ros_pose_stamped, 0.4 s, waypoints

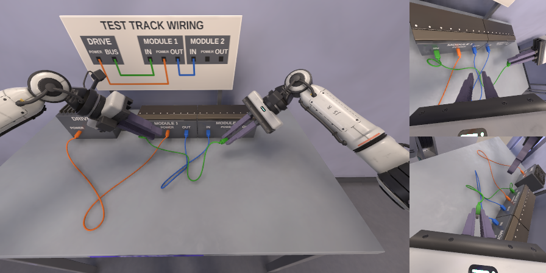R 534 -52 113, -12 67 -73, 77 53 36, 13. L 509 190 149, 29 -58 -76, -8 -81 58, 26. Base. Head 3 45. Camera 151 5 499, 71 4 -70, 6 -100 0
right_pose: {position: {x: 0.5341, y: -0.0519, z: 0.1135}, orientation: {x: -0.378, y: -0.851, z: -0.301, w: 0.205}}
right_gripper: {position: 0.0128}
left_pose: {position: {x: 0.5088, y: 0.1904, z: 0.1488}, orientation: {x: 0.939, y: 0.009, z: 0.151, w: 0.310}}
left_gripper: {position: 0.0258}
base: {forward: 0.0000, left: 0.0000, turn_left: 0.000}
head: {pan: 0.060, tilt: 0.779}

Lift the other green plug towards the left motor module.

right_pose: {position: {x: 0.5299, y: 0.0484, z: 0.1315}, orientation: {x: -0.187, y: -0.892, z: -0.353, w: 0.213}}
right_gripper: {position: 0.0000}
left_pose: {position: {x: 0.4845, y: 0.1533, z: 0.1625}, orientation: {x: 0.903, y: -0.002, z: 0.106, w: 0.416}}
base: {forward: 0.0002, left: 0.0000, turn_left: 0.000}
